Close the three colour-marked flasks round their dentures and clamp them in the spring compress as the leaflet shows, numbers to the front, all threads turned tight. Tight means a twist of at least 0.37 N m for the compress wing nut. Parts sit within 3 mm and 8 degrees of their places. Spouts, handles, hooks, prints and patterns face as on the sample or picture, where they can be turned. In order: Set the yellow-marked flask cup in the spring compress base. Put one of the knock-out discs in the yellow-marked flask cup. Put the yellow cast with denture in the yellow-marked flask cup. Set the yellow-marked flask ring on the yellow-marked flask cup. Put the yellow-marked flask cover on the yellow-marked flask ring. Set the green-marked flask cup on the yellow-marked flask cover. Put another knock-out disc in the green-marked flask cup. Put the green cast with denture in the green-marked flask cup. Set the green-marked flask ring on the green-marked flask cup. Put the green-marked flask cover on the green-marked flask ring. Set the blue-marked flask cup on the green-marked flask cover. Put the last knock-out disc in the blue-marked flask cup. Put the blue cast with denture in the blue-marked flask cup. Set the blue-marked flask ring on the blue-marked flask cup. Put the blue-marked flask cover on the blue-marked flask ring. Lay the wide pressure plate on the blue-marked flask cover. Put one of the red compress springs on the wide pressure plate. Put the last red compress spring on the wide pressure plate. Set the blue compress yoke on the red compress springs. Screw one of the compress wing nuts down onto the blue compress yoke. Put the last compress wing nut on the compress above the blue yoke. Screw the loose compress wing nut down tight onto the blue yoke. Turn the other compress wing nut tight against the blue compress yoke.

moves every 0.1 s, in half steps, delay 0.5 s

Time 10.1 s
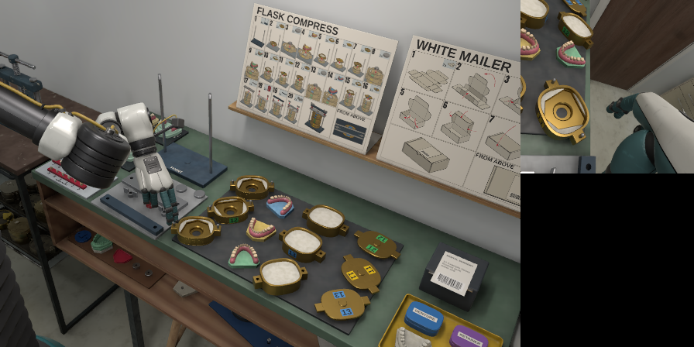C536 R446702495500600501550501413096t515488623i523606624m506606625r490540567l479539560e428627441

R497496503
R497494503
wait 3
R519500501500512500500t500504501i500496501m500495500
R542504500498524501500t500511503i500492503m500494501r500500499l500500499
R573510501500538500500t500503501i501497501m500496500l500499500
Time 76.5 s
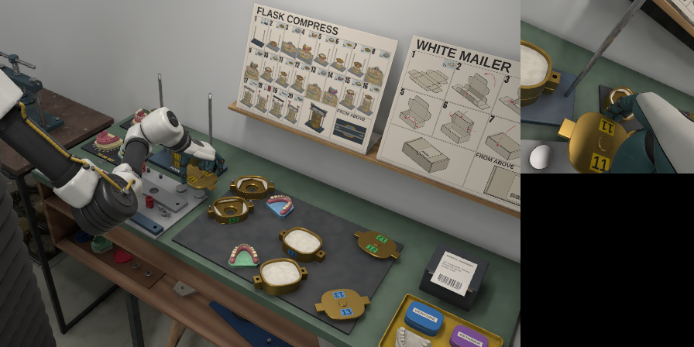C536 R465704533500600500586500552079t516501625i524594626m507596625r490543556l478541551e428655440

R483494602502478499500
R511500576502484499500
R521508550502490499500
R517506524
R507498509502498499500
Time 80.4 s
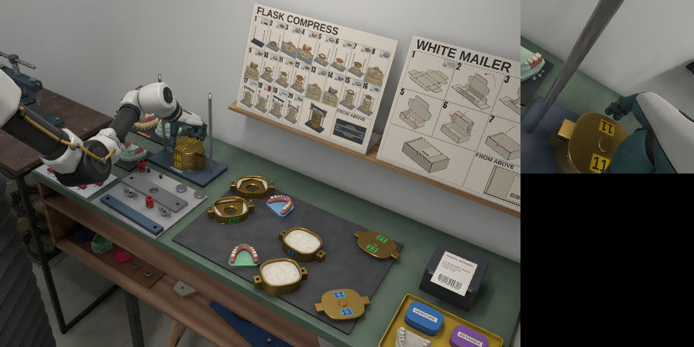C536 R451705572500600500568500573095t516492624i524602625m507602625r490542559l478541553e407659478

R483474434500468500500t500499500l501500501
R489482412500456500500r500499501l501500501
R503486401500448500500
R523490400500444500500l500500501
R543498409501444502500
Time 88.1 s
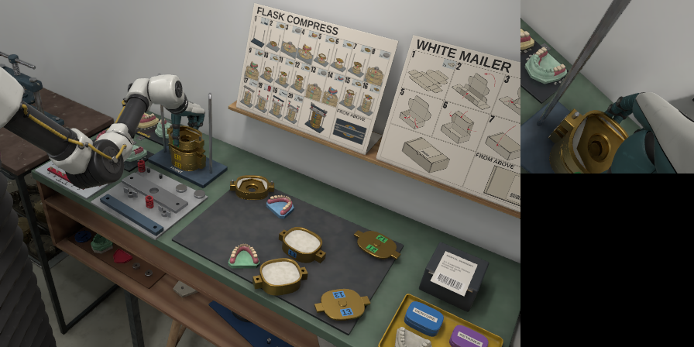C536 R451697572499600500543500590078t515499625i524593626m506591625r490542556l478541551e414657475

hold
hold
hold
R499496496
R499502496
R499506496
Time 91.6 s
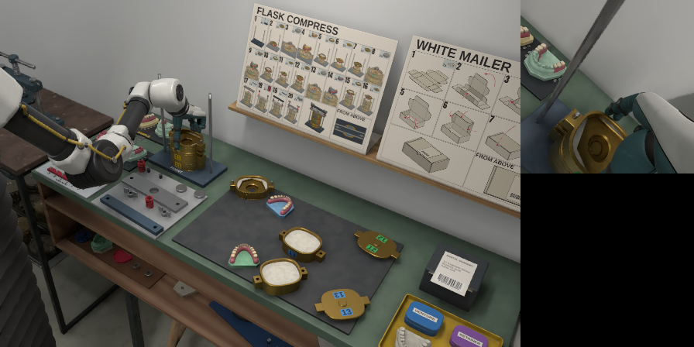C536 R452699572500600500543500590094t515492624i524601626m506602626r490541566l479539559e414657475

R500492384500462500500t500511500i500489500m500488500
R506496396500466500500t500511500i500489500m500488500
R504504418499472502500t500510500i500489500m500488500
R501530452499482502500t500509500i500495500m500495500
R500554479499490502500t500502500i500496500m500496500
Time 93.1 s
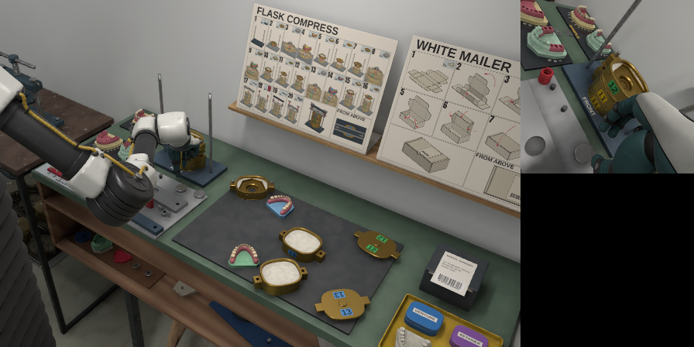C536 R450705540500600500505500600029t515526624i523570625m506570624r490540565l478539559e437646437

hold
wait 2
R498516501
R498538501
R498560499
R498566499
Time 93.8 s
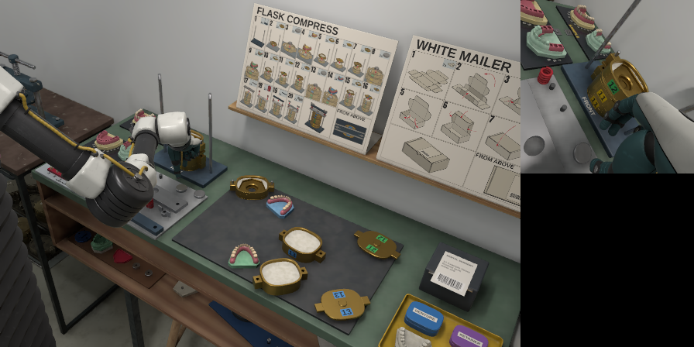C536 R451705540500600500505500600038t515521625i523573625m506574625r490540566l478539560e437646437

R498558499
R498544501
R498522501
hold
hold
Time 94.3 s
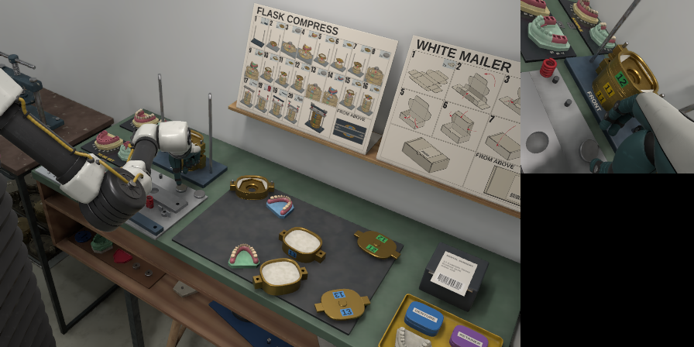C536 R451713540500600500505500600038t515521625i523573625m506574625r490540566l478539560e433650438

Rt500506500i500496500m500495500
R498496501
Rt500506500i500496500m500495500
R498496501t500506500i500496500m500495500
Rt500501500i500496500m500498500
Ri500495500m500500499
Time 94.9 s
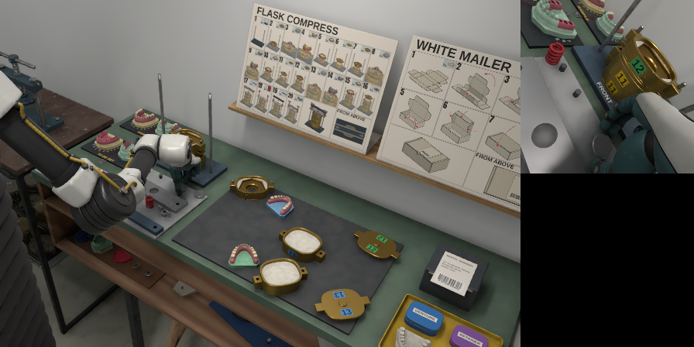C536 R451720540500600500505500600038t515520625i523573625m506574625r490540566l478539560e428655441

Rt500505499i500499500m500498499
Rt501509498m500496499r500501498l501500498
Rt501508498r500500497
Ri500498499m500497499r500500497l501500497
Rt500505499r500500497
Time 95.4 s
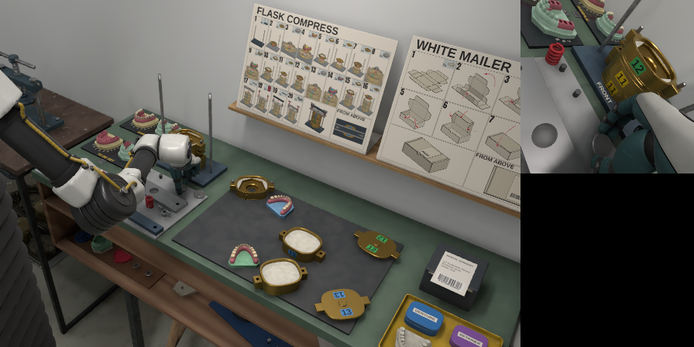C536 R451720540500600500505500600028t515525625i524568625m506568626r490540566l478539560e428655440

R498486501m500496499l500501498
R498468501
R499432502r500501499l500501499
R498396507500498500500
R498372521500496500500
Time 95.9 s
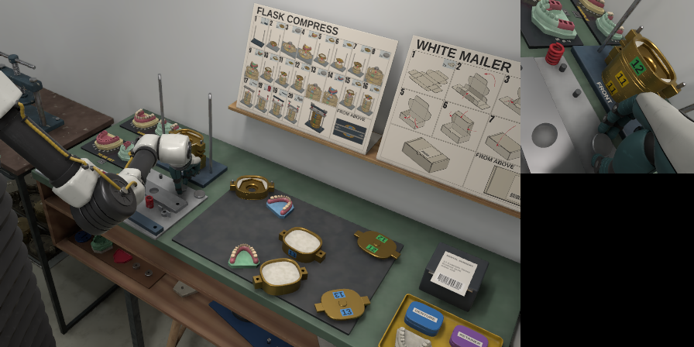C536 R451720540500600500505500600027t515526624i524568626m506568626r490540564l479539558e428655440

R498370538500494500500
R500394565500490500500t500507499r499501499l500500499
R500426589500486500500
R502462610500482500500
R501492620500480500500
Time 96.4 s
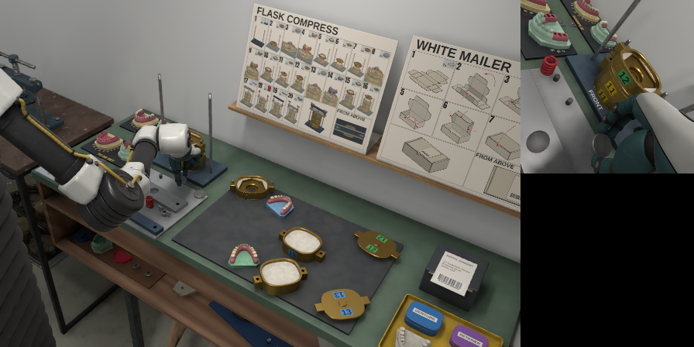C536 R451710540500600500505500600027t515526625i524567625m506568626r490541561l479540555e434650438

R497516607500480500500
R496532574500486500500
R498532536
hold
R499502498
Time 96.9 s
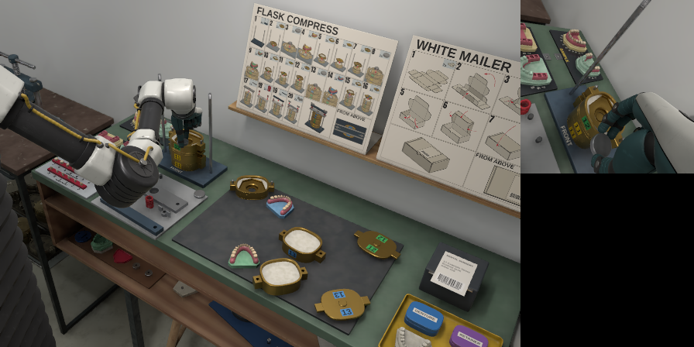C536 R452689556500600500496500600027t515526625i524567625m506568626r490542560l478540555e436647454

hold
hold
hold
hold
hold
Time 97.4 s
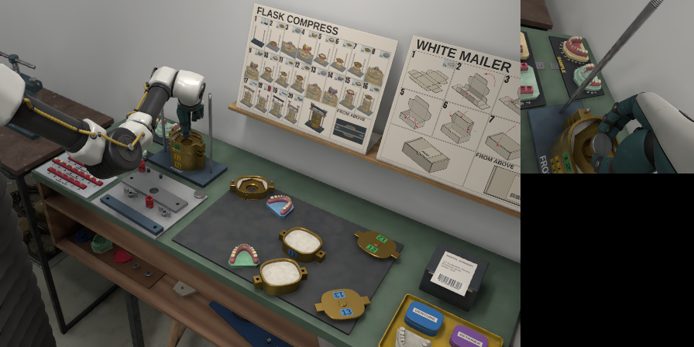C536 R451694572500600500487500599027t515526625i524567625m506568626r490542560l478540554e424650475

R497496497
hold
R497494497500498500500
hold
hold
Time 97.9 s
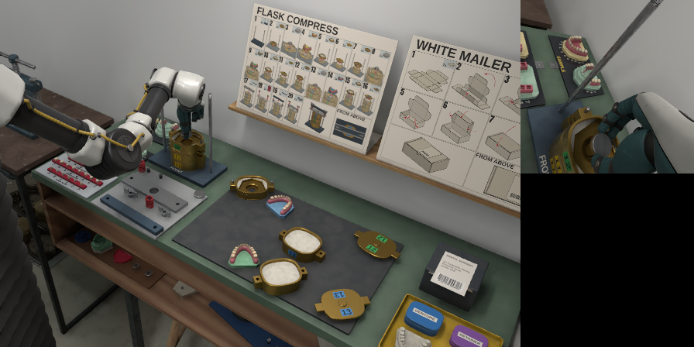C536 R452694572500600500487500599027t515526625i524567625m506568626r490542560l478540554e424650475

hold
R499498498
hold
R499502498
R498506499
R498508499
R498508499
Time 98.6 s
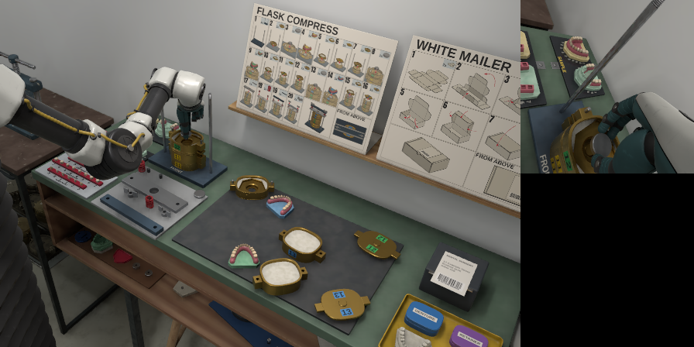C536 R451694572500600500486500599027t515526625i524567625m506568626r490542560l478540554e424650475

R498508499
R498508499
R497508497
R498508499
hold
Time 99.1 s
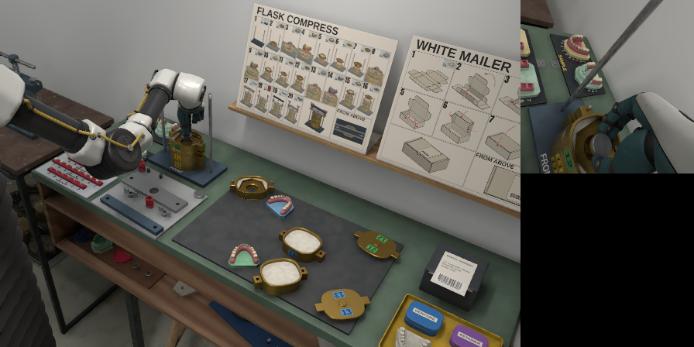C536 R452696572500600500486500599027t515526625i524567625m506568626r490542560l478540554e424650475

hold
hold
hold
R497492497t500503499i500499500m500498499
R498490499t500499500i500499500m500499500
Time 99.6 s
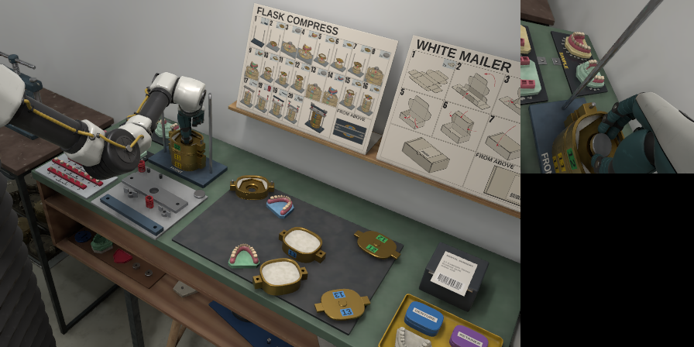C536 R452699572500600500486500599027t515526625i524567625m506568626r490542560l478540554e423651475

R498490499t500498500i500502500m500502500
Rt500497500i500504500m500504500
hold
Ri500501500m500502500r500500502l500500502
Rr500499503
R497484497m500499500r500498503
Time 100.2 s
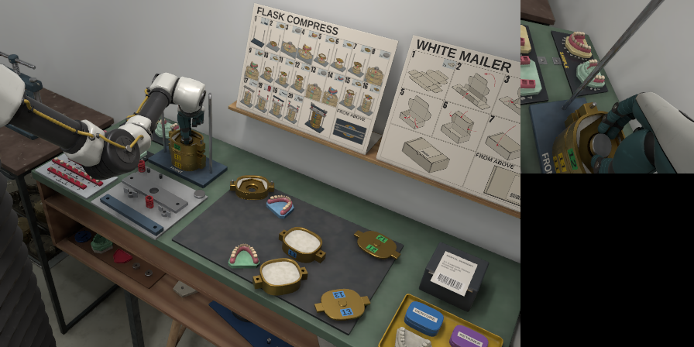C536 R452699572500600500486500599028t515524625i524568625m506568626r490542560l478540554e423651475

R496464495500502500500r500499503l500500502
R491452484500514500500
R482458468500530500500t500501500r500500502
R479472448500548500500m500499500l501499502
R483482432500562500500
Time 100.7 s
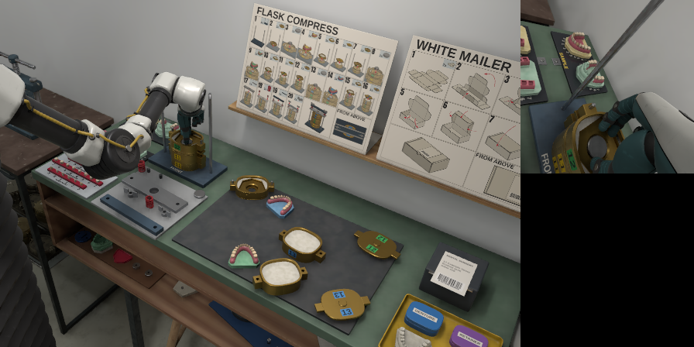C536 R452698572500600500486500599034t515522625i524571625m506572626r490541563l478540556e423650476

R491490424500570500500t500501500
R499494423500572500500
R508498427500572500500
R517502427500572500500
R525506428500572500500
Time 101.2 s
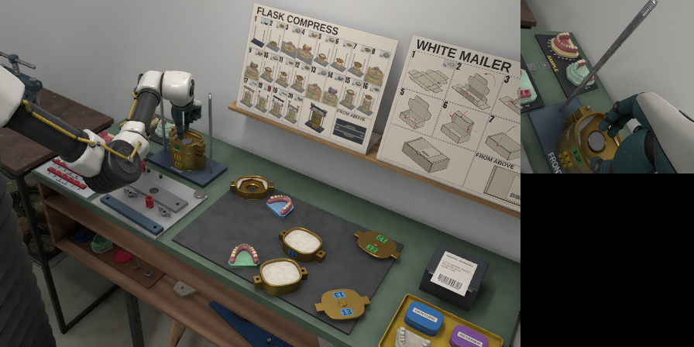C536 R449691565500600500508500600032t515523625i524570625m506570626r490540566l478540559e426653467

R534508428500572500500
R538510429498572501500
R540512430498570501500
R540512430498570501500
R543512432500570500500
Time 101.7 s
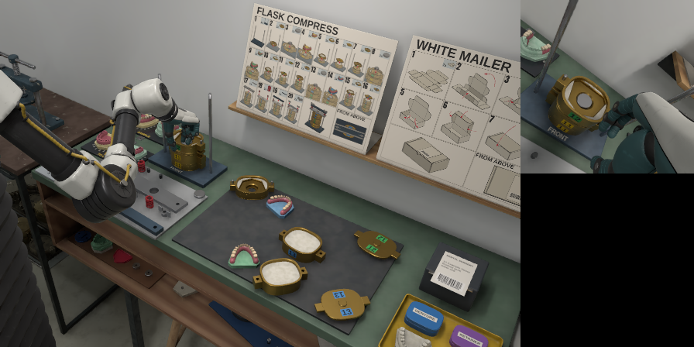C536 R451690548500600501561499579032t515524625i524570625m506570626r490540566l479539559e426656450

R545512431500568500500
R545512431500568500500
R543512432498568501500
R543512432498570501500
R545512431498570501500
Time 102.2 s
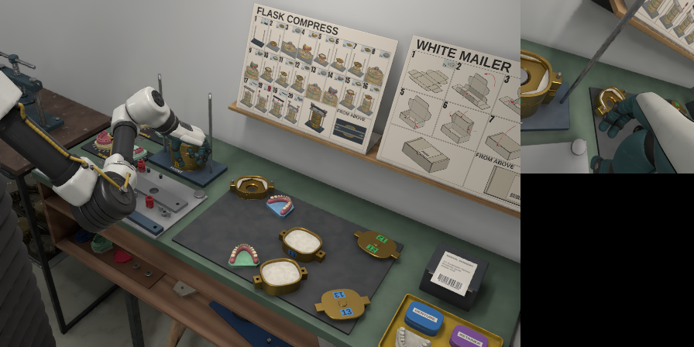C536 R460693531500600501594500534032t515524625i524570625m506570626r490540566l479539559e427656442

R545512431499568498500
R545512431499568498500
R545512431500568500500
R547510432498570501500
R547508432498570501500
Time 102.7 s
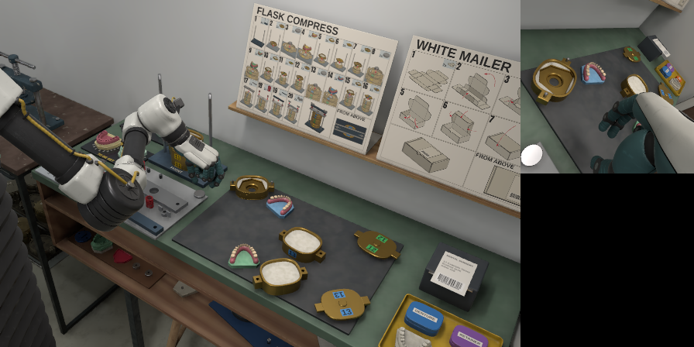C536 R471697515500600501598500479032t515524625i524570625m506570626r490540566l479539559e432651440

R545510433500568500500
R545510431500568500500
R545510431500568500500
R547510431500568500500
R543508438500562500500
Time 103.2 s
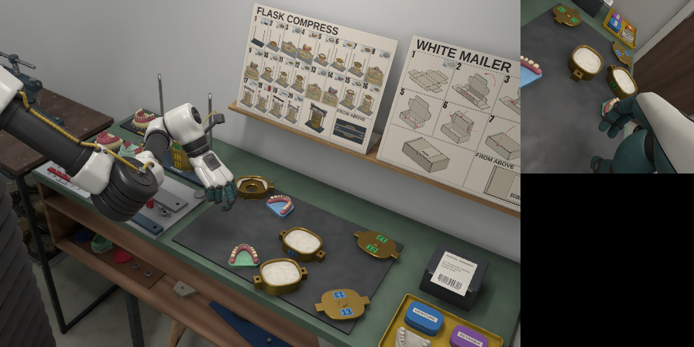C536 R482701499500600500572500430032t515524625i524570625m506570626r490540566l479539559e439644439

R533506449500552500500
R519502465500534500500
R507498481498516501500
hold
hold
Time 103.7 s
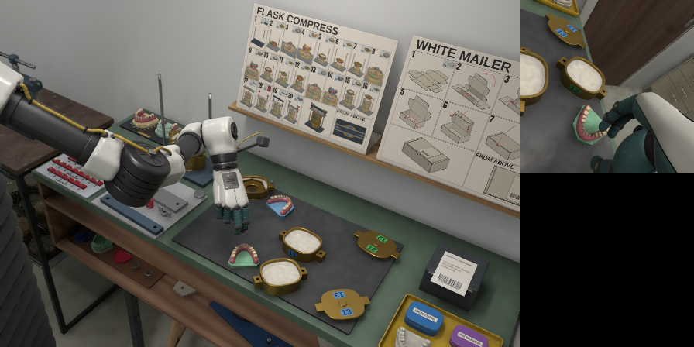C536 R493704483500600501524501403032t515524625i524570625m506570626r490540566l479539559e446635440

R496496501499500498500
hold
hold
R498522501
R500546500
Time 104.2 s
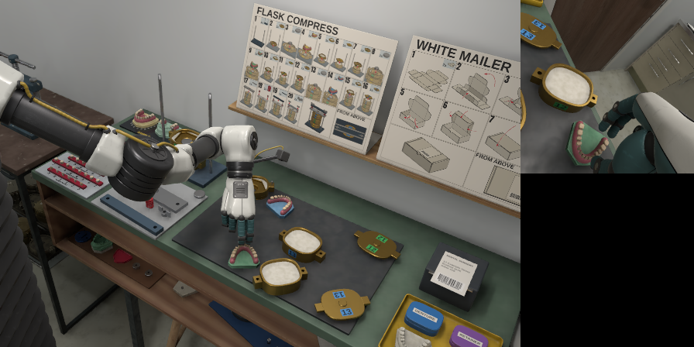C536 R497705477499600500504500400032t515524625i524570625m506570626r490540566l479539559e447633442

R496558499
R496548501t500506500i500495500m500494500
R496528501
R496512501t500506500i500495500m500494500
R498500499t500505500i500495500m500494500
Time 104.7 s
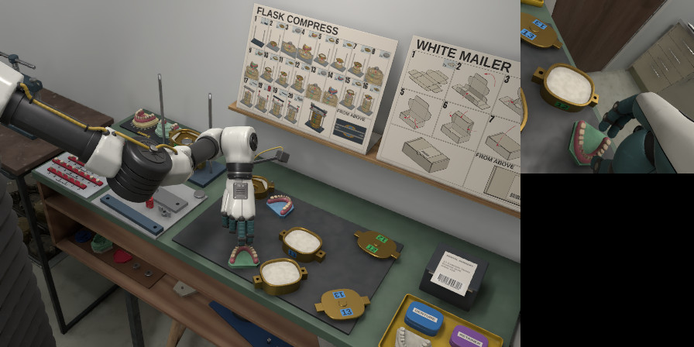C536 R498708477500600500504500400032t515524625i524570625m506570626r490540566l479539559e446635443

Rt500500499i500495500m500494500
Rt500499500i500495500m500494500
Ri500495500m500494500
Ri499495500m500494499
Ri499494500m500494499
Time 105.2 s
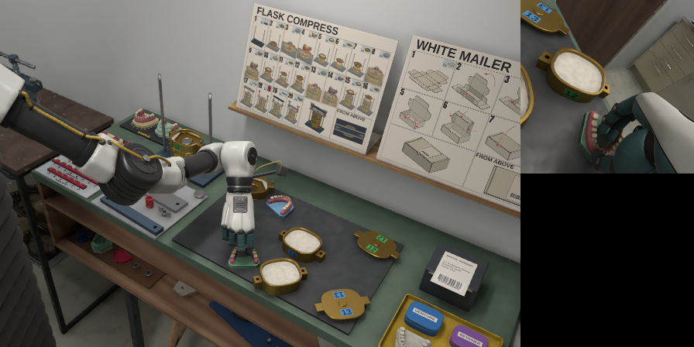C536 R498716477500600500504500400020t515530625i524565625m506564626r490540566l479539559e440643449

Ri500494500m500499499
Ri500494499
Rt500507499i500498499m500497499
Rt501511497i499498498m499494498r500501498l500500499
Rl500500497
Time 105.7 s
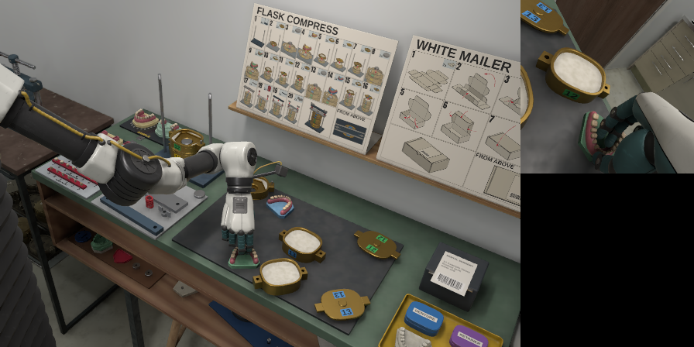C536 R498717477500600500504500400013t515529625i524558626m506556626r490540566l479539559e440643449

R498486499i499497499r500500497
R498470499t501510498i499495499r500500497
R497446503500496500500t501511497i499494498m500494497l501501498
R492424509500490500500t500512497m500492496r500501498l501501498
R482422524500478500500t501514496i499493497r500501498l500501498
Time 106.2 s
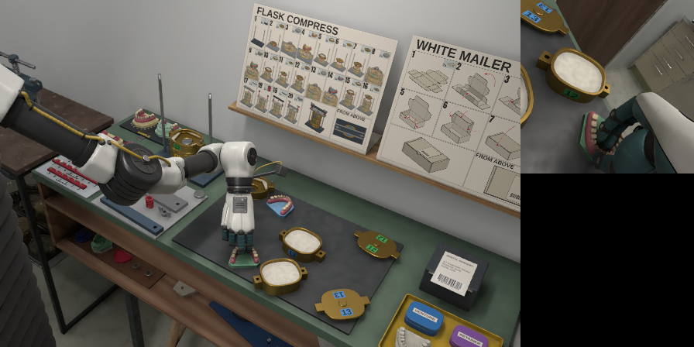C536 R498717477500600500504500400010t515530625i524555625m506555626r490540565l478539559e440643449

R470440540500464500500
R460462555500452500500t501516496i498493498m499491496r500501497l500500498
R455472567500442500500t501517495i498492497m499490495l500501498
R450476574500436500500t501518494
R449476575500434500500t501519494i498491496m499490495r500501498l500501498
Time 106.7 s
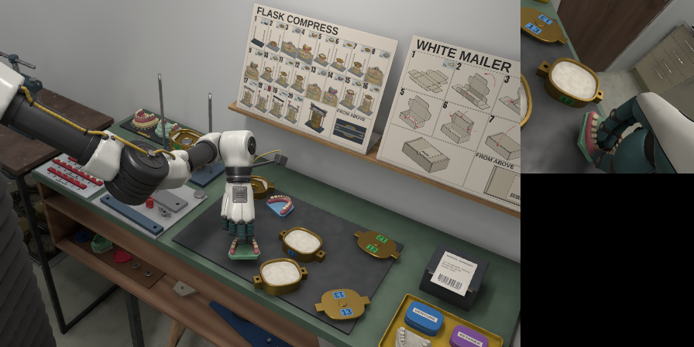C536 R497707478500600500508500400009t515530625i524555625m506554626r490541561l479540555e444638444

R449476575500436500500
R450474574500438500500
R449474577500438500500
R449474577500438500500
R447474577500438500500
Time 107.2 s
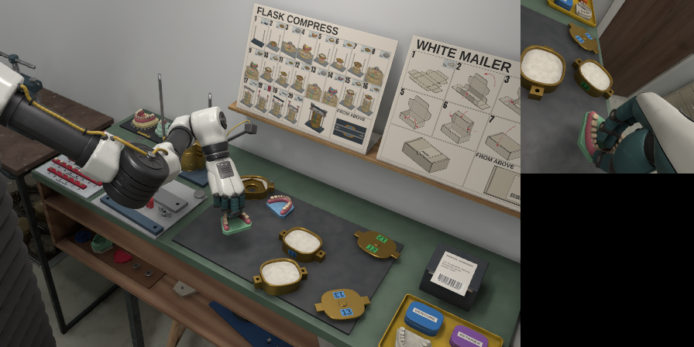C536 R488700492500600500549500413009t515531625i524555625m507554626r490542558l478542552e445637440

R449474577500438500500
R447474577500438500500
R448474579502438499500
R448474579502438499500
R449472577499438498500
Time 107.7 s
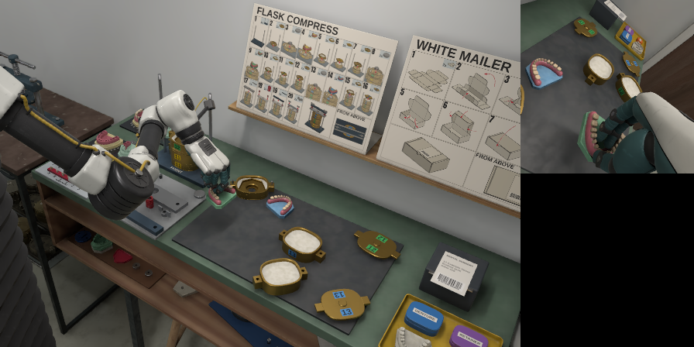C536 R476694510500600500585500447008t515531625i524555625m506554626r490543557l478542551e436648444

R449472577499438498500
R450474579500438500500
R450476581502438499500
R453480584502438499500
R458486585500438500500
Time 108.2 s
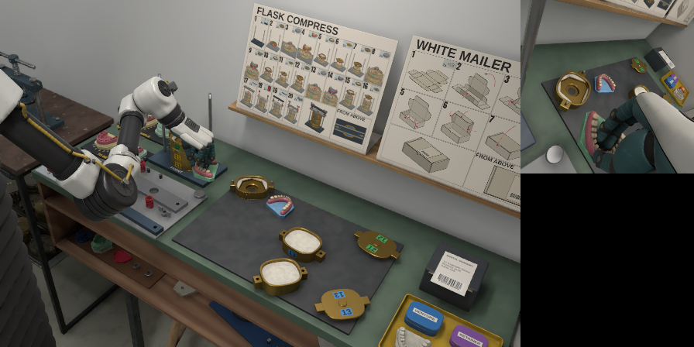C536 R465689528500600500600500495008t515531625i524555625m506554626r490543557l478542551e426656450

R463490588500438500500
R472498585500442500500
R482510584502444499500
R493522571502454499500
R500526552502466501500
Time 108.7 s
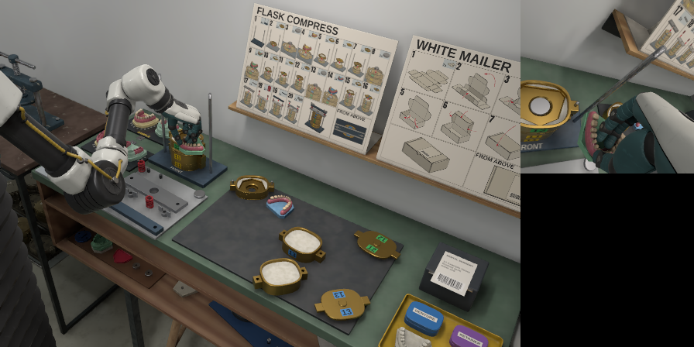C536 R454685547500600500590500544008t515531625i524555625m506554626r490543557l478542551e418660459

R502520529500482500500
R501510510
R498500501502498499500
hold
hold
